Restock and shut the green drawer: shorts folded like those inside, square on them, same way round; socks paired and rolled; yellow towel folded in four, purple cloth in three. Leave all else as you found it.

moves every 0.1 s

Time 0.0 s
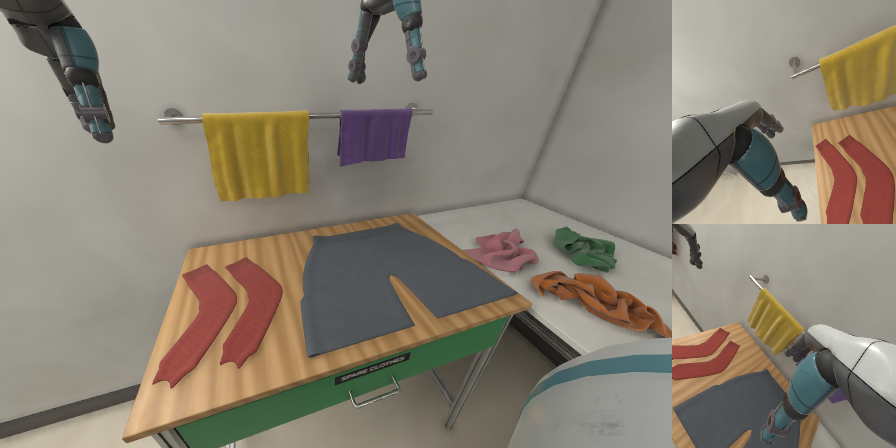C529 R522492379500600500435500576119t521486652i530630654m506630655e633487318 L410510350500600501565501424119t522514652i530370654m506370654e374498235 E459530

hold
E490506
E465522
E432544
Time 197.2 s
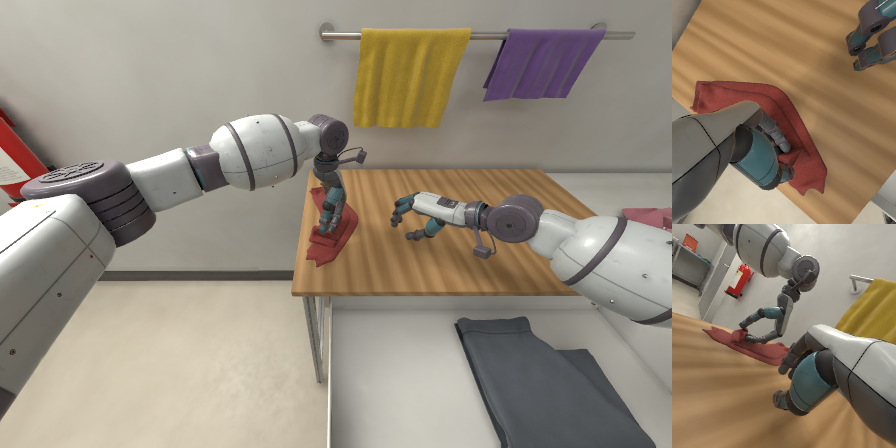C542 R548612373465589531435453560030t521533653i530583655m506584654e658576256 L493615379475574438472433431024t521465654i530420655m506420655e408556325 E500542

L501498503
L502497505502500499500t500501500i500498500m500498500
L503496507504500498500
L503496509505500498500
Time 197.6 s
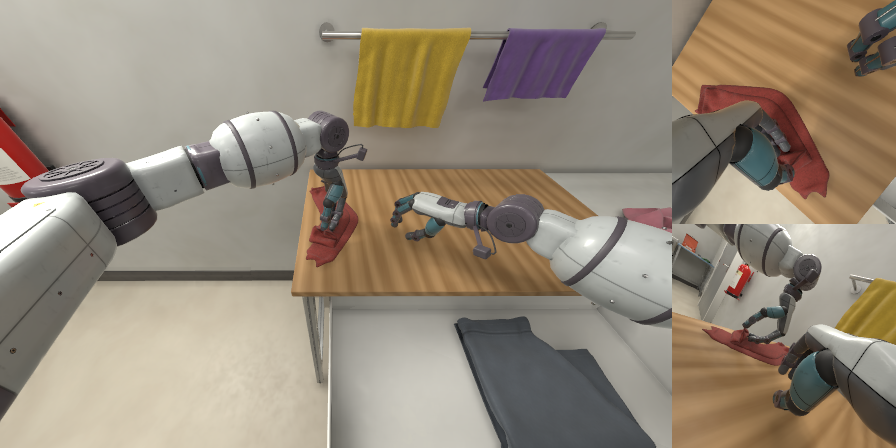C542 R548612373465589531435453560030t521533653i530583655m506584654e658576256 L494614381476576440471435429025t521465653i530419654m506419654e409555325 E500542

L503495510505500498500
L504494509505500498500
L503494506506500498500t500502500i500498500m500498500
L500493502509500496500
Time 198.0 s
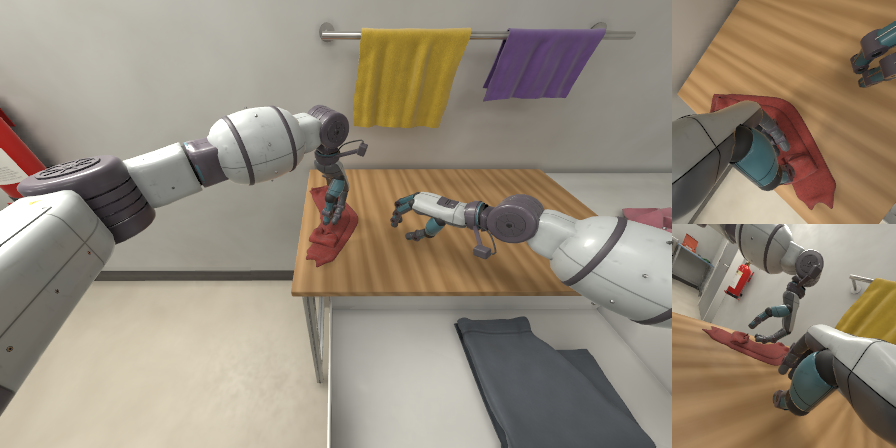C542 R547612373465589531435453560030t521533653i530583655m506584654e658576256 L495612385478581446469442425027t521465653i530418654m506418654e408554325 E500542

L498490498512500495500
L498487496514500494500
L499485495514500494500e473495489
L498486495513500494500e473495488
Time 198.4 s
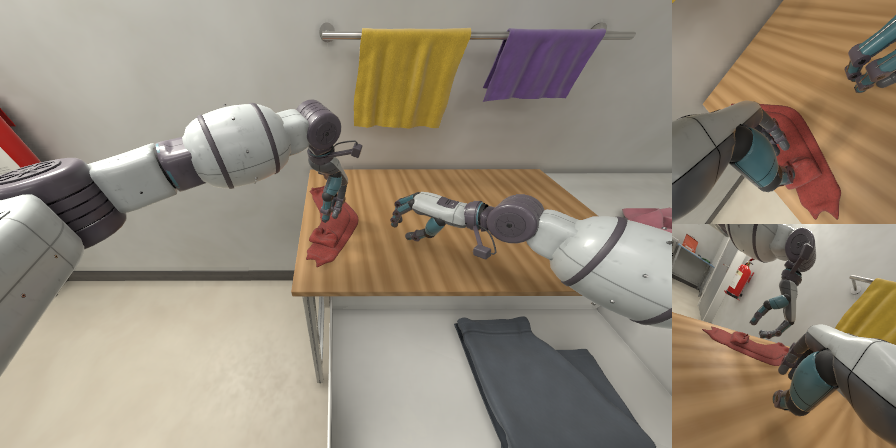C542 R548612373465588531435453560030t521533653i530583655m506584654e658576256 L495607385485592463465460415030t521467653i530417654m506416654e397553321 E500542

L497488495513500494500
L497491494513500494500
L497494493513500495500t500502500i500498500m500499500
L497497491510500496500t500503500i500497500m500497500
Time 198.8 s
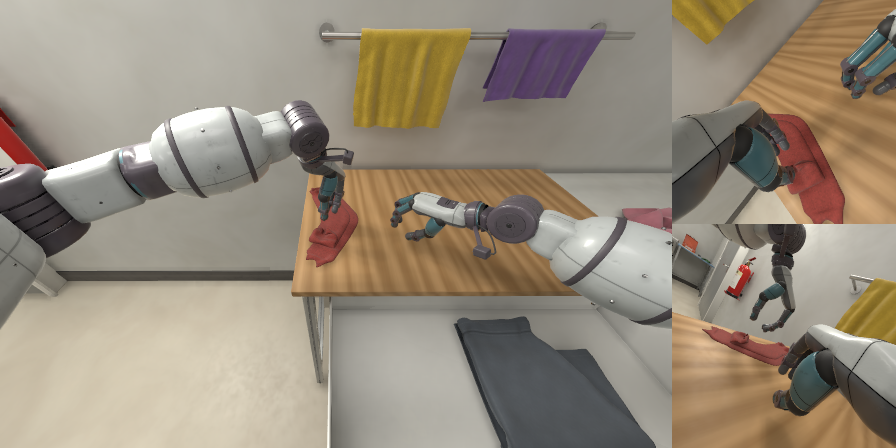C542 R548612373465588531435453560030t521533653i530583655m506584654e658576256 L494603383492598482463480409030t521467653i530416654m506416654e386554316 E500542

L496499489507500496500
L494501486506500497500
L493502483506500497500
L491503478505500498500e478504484
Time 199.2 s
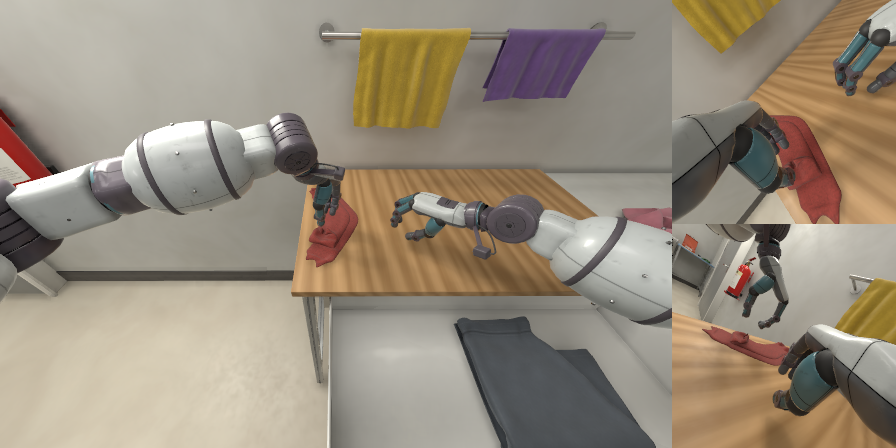C542 R548612373465588531435453560030t521533653i530583655m506584654e658576256 L493603378496600491462491408035t521470653i530414654m506414654e378556310 E500542

L490503475505500498500e478502483
L489504473506500497500e476504480
L488507470506500497500
L487510468505500498500
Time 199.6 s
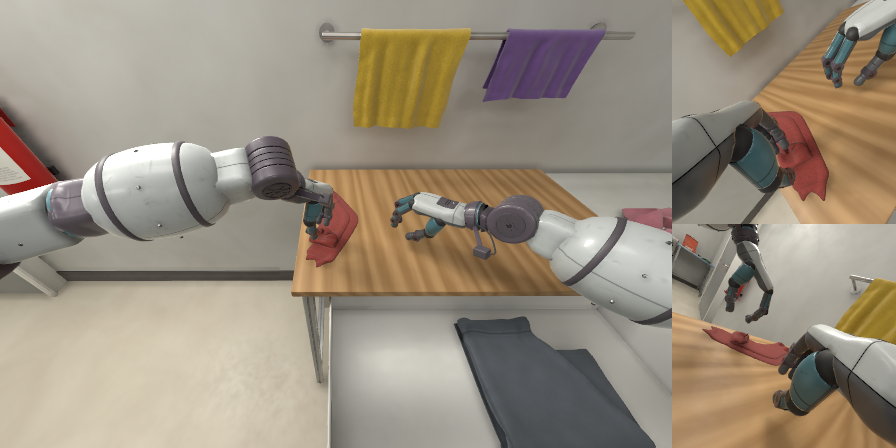C542 R548612373465588531435453560030t521533653i530583655m506584654e658576256 L488605366501600502462502407036t521470653i530414654m506413654e368558301 E500542

L487509469505500498500
L492507480
hold
hold
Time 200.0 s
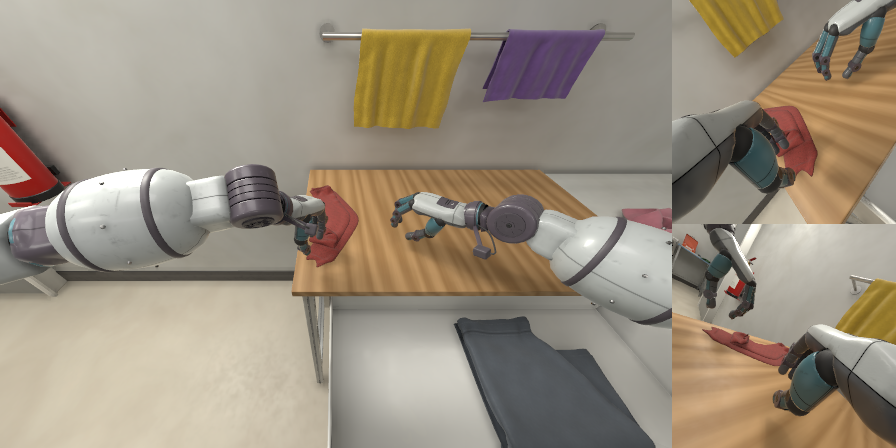C542 R548612373465588531435453560030t521533653i530583655m506584654e658576256 L484608358503600507462507408036t521470653i530414654m506413654e362561295 E500542

hold
L500500500500500500500
hold
L500502500t501499500i500502500m500502500
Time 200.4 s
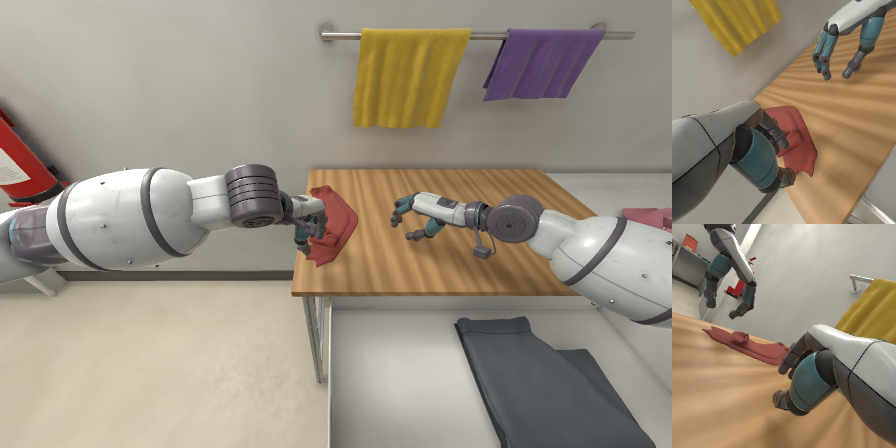C542 R548612373465589531435453560030t521533653i530583655m506584654e658576256 L484608358503600506462507408036t521470653i530414654m506413654e362561295 E500542

L501508501500502500500t501495500i500501500m500501500
L501512501501503500500t500499500
L500513501501503500500t500499500e498503497
L500512501501503499500t500501500i500501500m500501500e498502497
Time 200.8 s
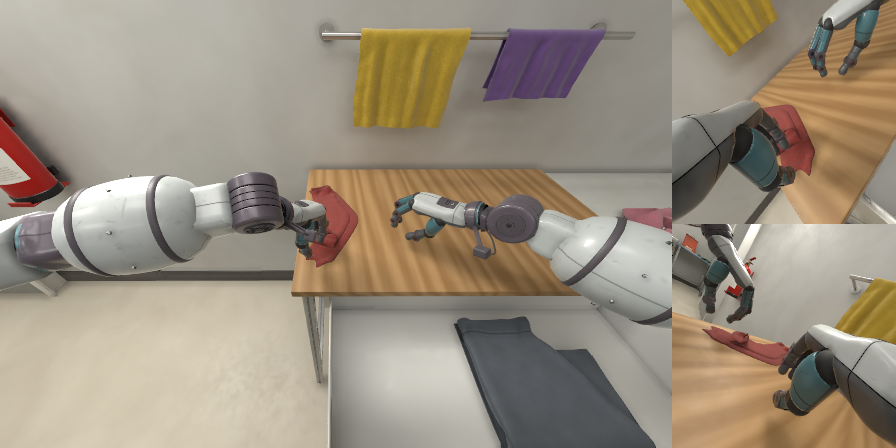C542 R548612373465589531435453560030t521533653i530583655m506584654e658576256 L485612358503600507459508409032t521468653i530415654m506415654e362563294 E500542

L501512502501503499500
L501510501
L500505500500501500500
hold
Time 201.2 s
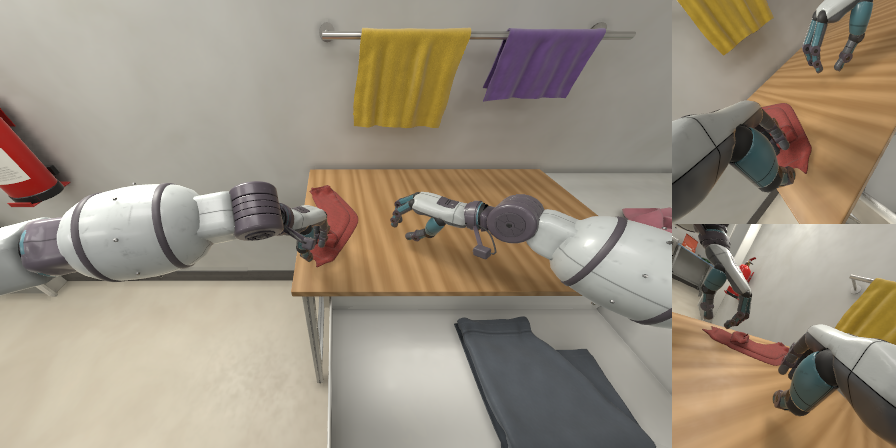C542 R548612373465589531435453560030t521533653i530583655m506584654e658576256 L485616359504600508456509410032t521468653i530416654m506416654e361564293 E500542

L500500500
hold
L501504501
L501510502
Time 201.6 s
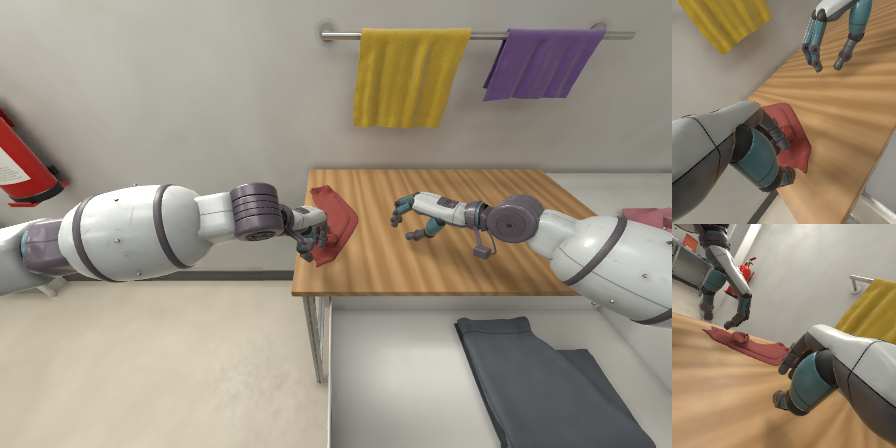C542 R548612373465589531435453560030t521533653i530583655m506584654e658576256 L485617359504600508456509410032t521468653i530416654m506416654e362564293 E500542

L502513503
L502512502
L501509501
L500507500
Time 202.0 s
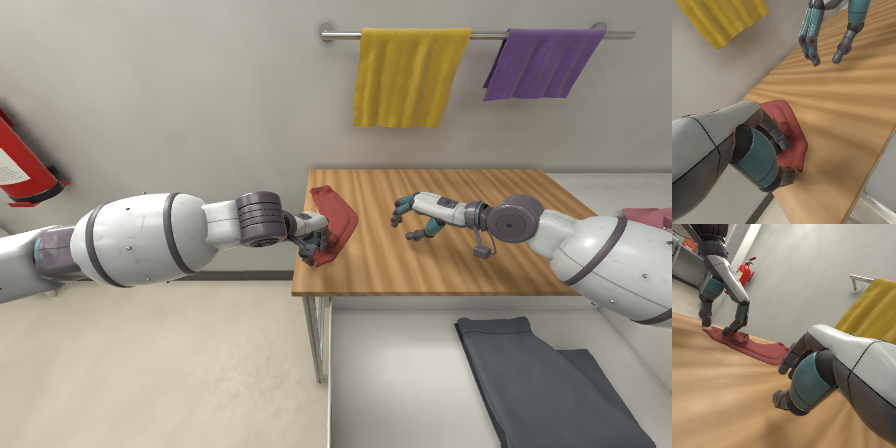C542 R548612373465589531435453560030t521533653i530583655m506584654e658576256 L486622360504600508456508410032t521468653i530416654m506416654e363567293 E500542

L500504500
L500504500
Lt500501500
hold
Lt500502500
hold
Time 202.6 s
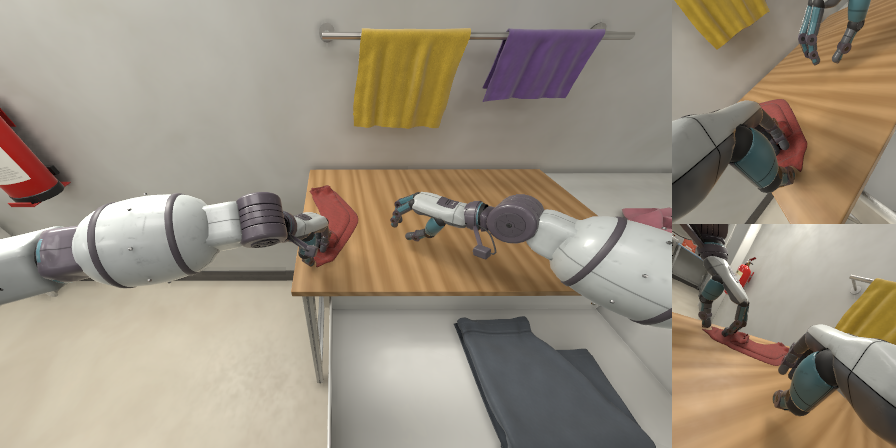C542 R548612373465588531435453560030t521533653i530583655m506584654e658576256 L486622360504600507456508410031t521468653i530416654m506416654e363568294 E500542

Lt500502501
Lt500499500i500502500m500502500
L500504502t501497500m500501500
L501504503501500499500t501488498i500507499m500504499
L501504503502500499500t502477494i500513497m500507498
L501504503t502477493i500513496m500508497
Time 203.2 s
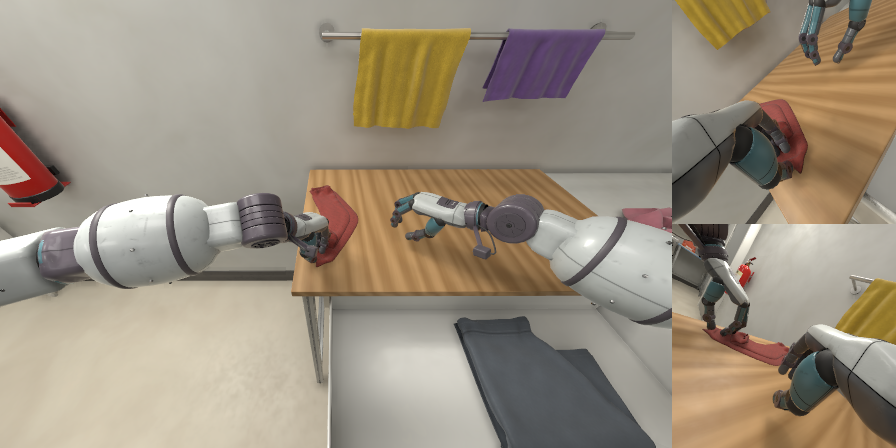C542 R548612373465589531435453560030t521533653i530583655m506584654e658576256 L486623361504600508456509411009t522453650i530426652m506421653e363568293 E500542

L502502503502500499500t502478492i499515495m500509497
L502500502t502485494i499512496m500508498
L501500501
L501500502501500500500t502487495i500513496m500504500
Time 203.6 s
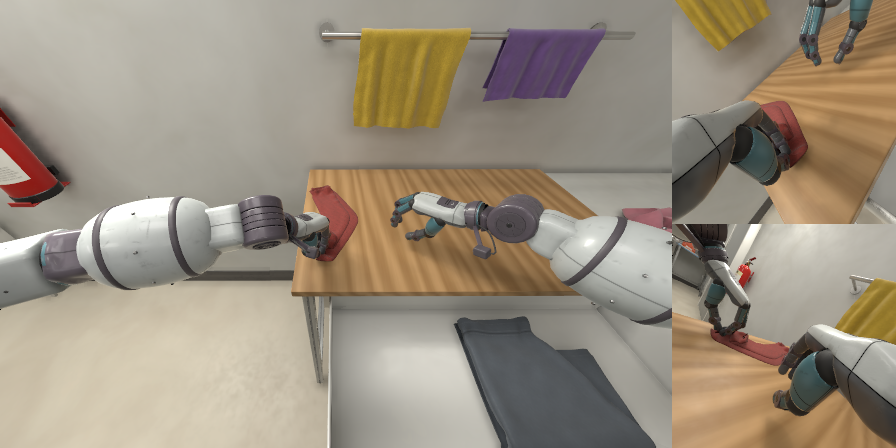C542 R548612373465589531435453560030t521533653i530583655m506584654e658576256 L487623362505599510456511411000t522445647i529429652m506430651e363569293 E500542

L501501503t502486495i500514495m500504500
L501501502501500499500i500512496m500505499
L501501502501500499500t502487495i500513495m500505499
Lt503486495i500515495m501506499
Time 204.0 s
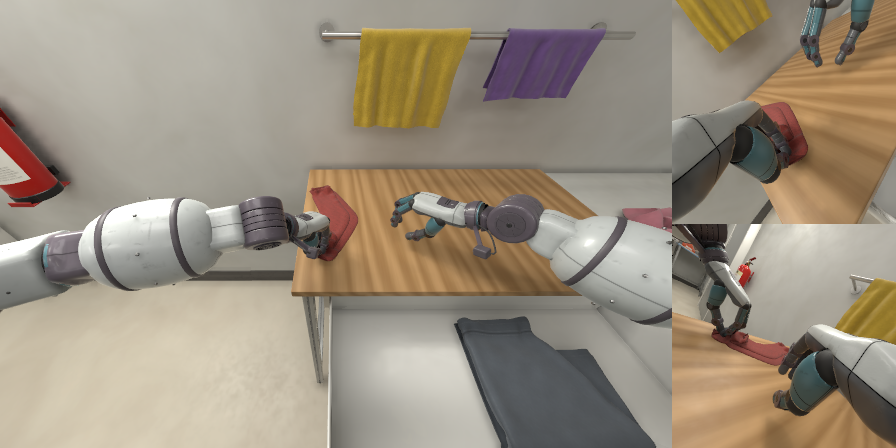C542 R548612373465589531435453560030t521533653i530583655m506584654e658576256 L487623363506599511456513411000t522442647i530431652m506431652e363570293 E500542

L500501501501500500500i499515494m501506498
Lt503485494i499516494m501507498
L500502500t503484493i498517493m500507497
Lt503483493i499517493e499498500
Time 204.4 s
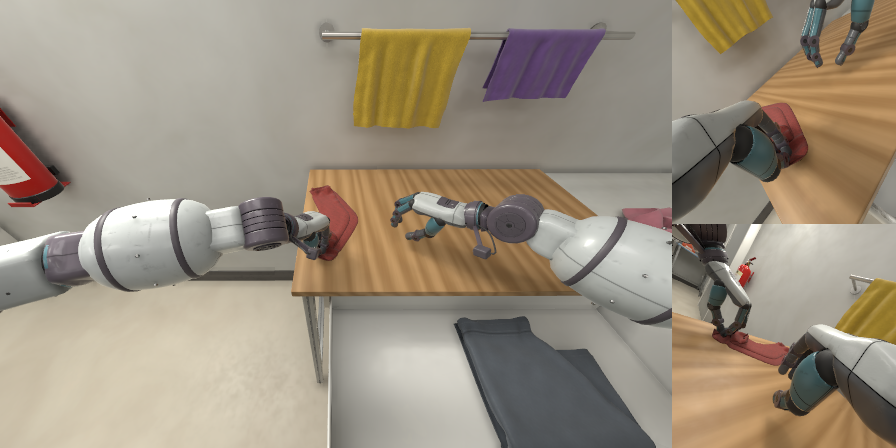C542 R548612373465588531435453560030t521533653i530583655m506584654e658576256 L487623363506599512456514411000t522442648i530431653m506432653e363570293 E500542

Li499517493m500507497
L500502500500500500500i500518493
Lt503482492m501508497
hold
Li498519492
Lm501508496
L500500500t503482491
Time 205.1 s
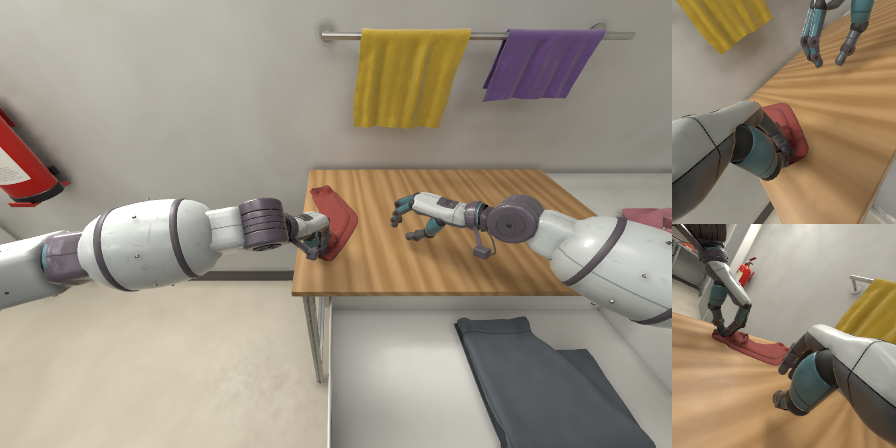C542 R548612373465589531435453560030t521533653i530583655m506584654e658576256 L487623363506599513456514411000t523442649i532432654m506433653e363569293 E500542

L500497500498500501500
L501494501t502481491
L501492501498500501500
L500491501496500502500
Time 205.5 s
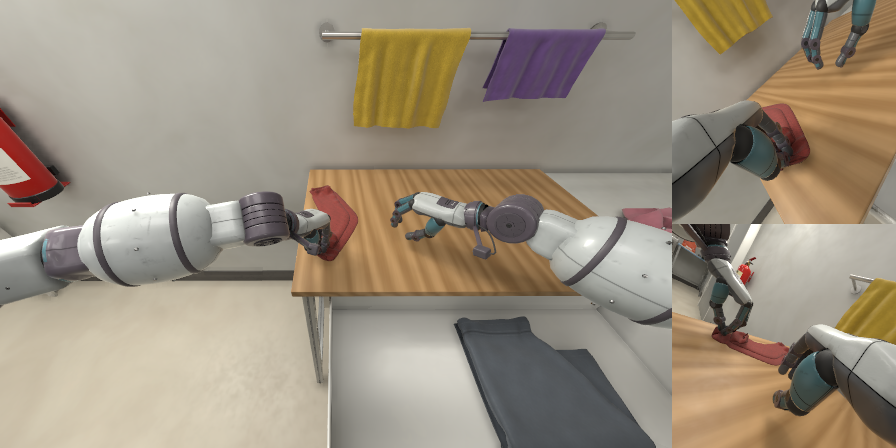C542 R548612373465589531435453560030t521533653i530583655m506584654e658576256 L487621363505599511456512411000t523442649i532432654m506434653e364568294 E500542

L501491503493500504500
L502491504490500505500
L503491505489500505500e513484517
L503491506490500505500e514484517
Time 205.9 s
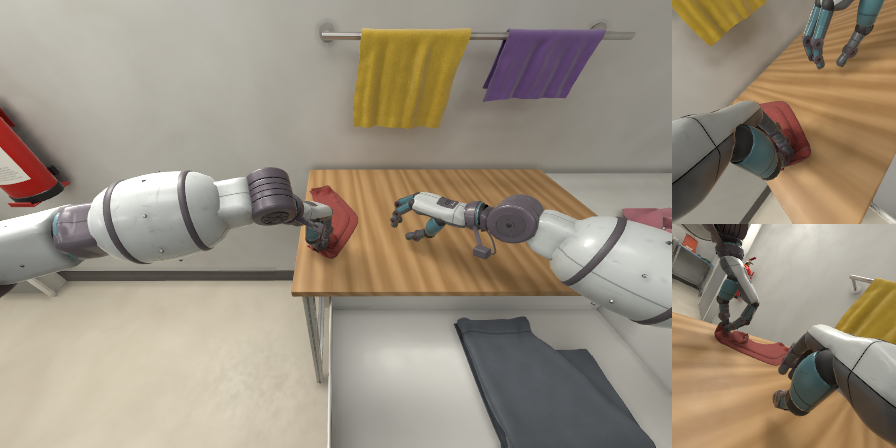C542 R548612373465589531435454560030t521533653i530583655m506584654e658576256 L488617364499600498456497410000t523441649i532432654m506434653e368563300 E500542

L503491506490500505500
L502493504493500503500
L501496502497500501500
hold
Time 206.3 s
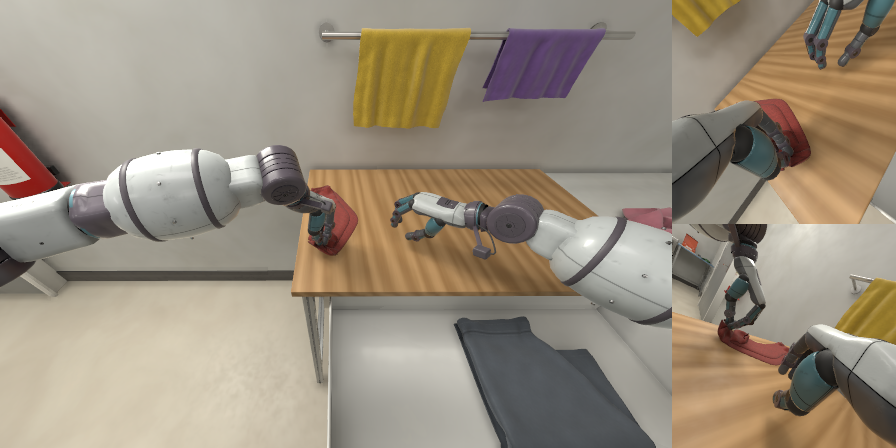C542 R547612373465589531435453560030t521533653i530583655m506584654e658576256 L488615365494599488456486411000t523441649i532432654m507434653e372559305 E500542

hold
L500500501499500501500
L502498505495500503500
L505497509492500504500
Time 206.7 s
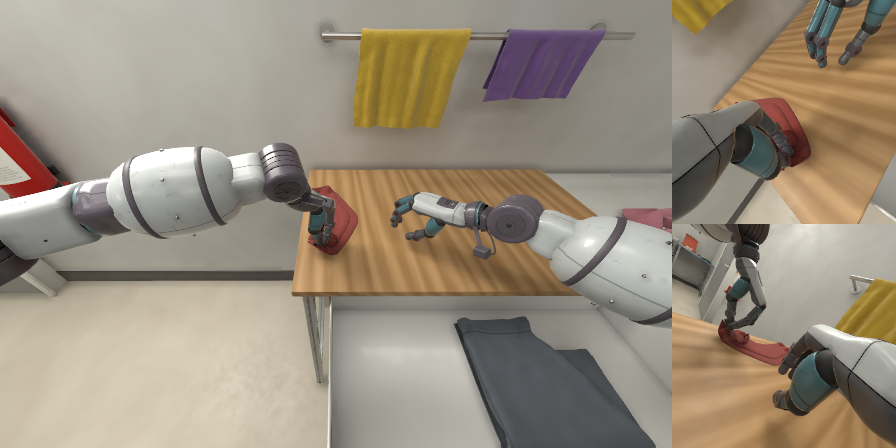C542 R548612373466589531435453560030t521533653i530583655m506584654e658576256 L488614366493599485457483412000t523441649i532432654m507435653e374558306 E500542

L507497512490500505500
L506498512489500505500
L506497512490500505500
L506498511490500505500
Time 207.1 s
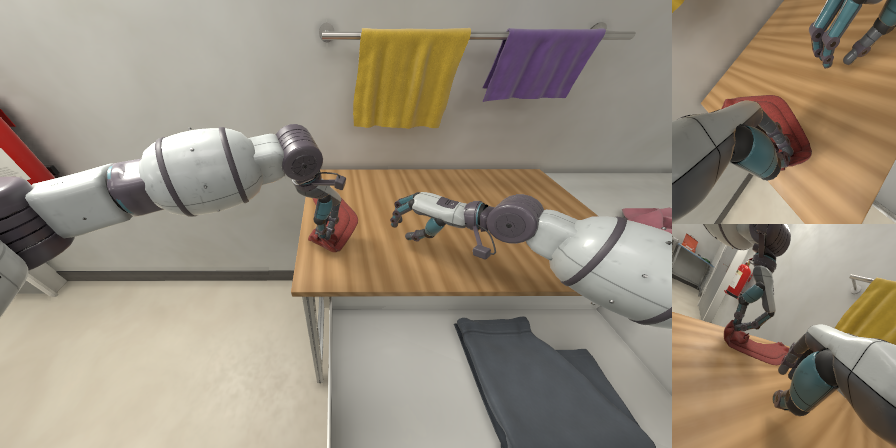C542 R548612373466589531435454560030t521533653i530583655m506584654e658576256 L491613370486594470458467415000t523441649i532432654m507435653e383556313 E500542

L506500511490500506500
L506500512490500506500e527492516
L506501512490500505500e527493515
L506501512490500505500
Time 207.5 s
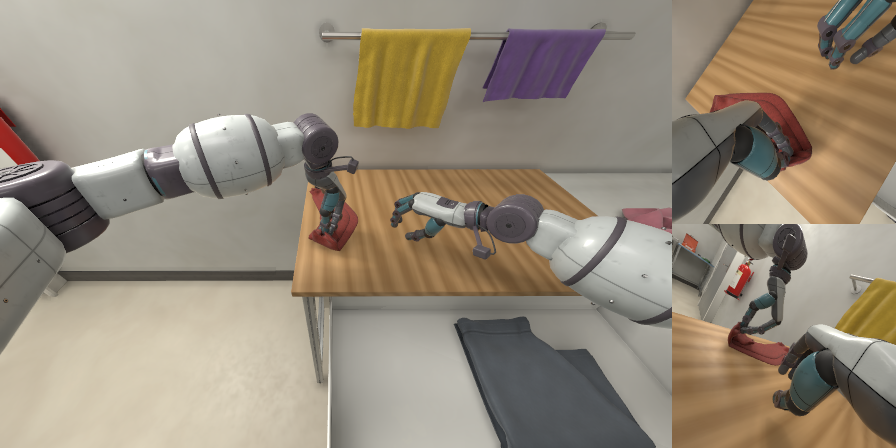C542 R548612373466589531435454560030t521533653i530583655m506584654e658576256 L492613374479588457461453421000t523441649i532432654m507435653e395553320 E500542

L506503512490500505500
L506504512491500505500
L506506512491500505500
L506505511492501504500
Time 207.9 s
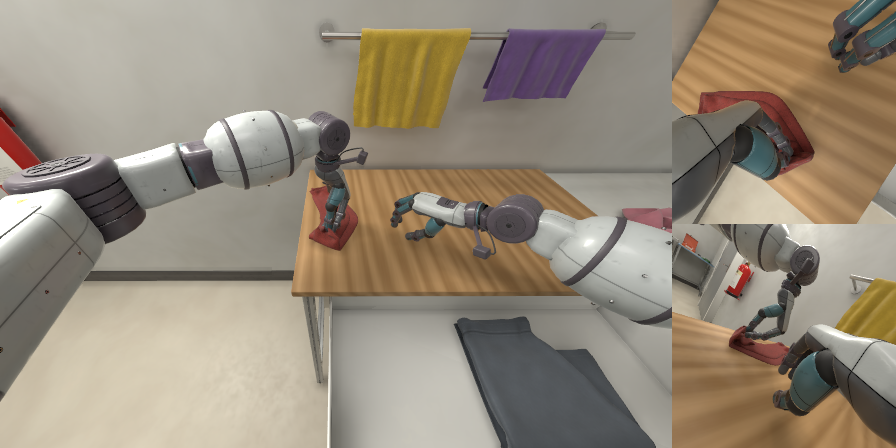C542 R548612373466589531435454560030t521533653i530583655m506584654e658576256 L495614379473578443466437430000t523441649i532432654m507435653e407553325 E500542

L504503507495501503500
hold
hold
L499499500
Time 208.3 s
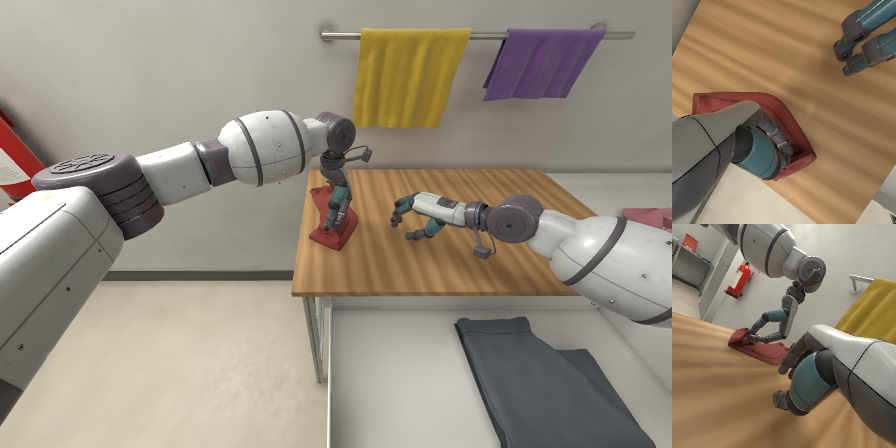C542 R547612373465589531435453560030t521533653i530583655m506584654e658576256 L496615380470574440467433434000t523441649i532432654m507435653e412553327 E500542

hold
hold
L502502503
L503503506499500500500
